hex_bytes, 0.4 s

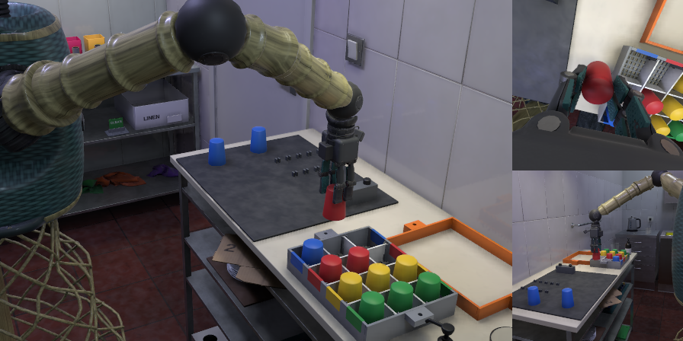R 201 693 1326, 0 100 0, 46 0 -89, 45. Base. Camera 841, 0 44 90, 100 -1 0

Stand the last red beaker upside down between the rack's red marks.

8DDCC68098008008009DB800800800
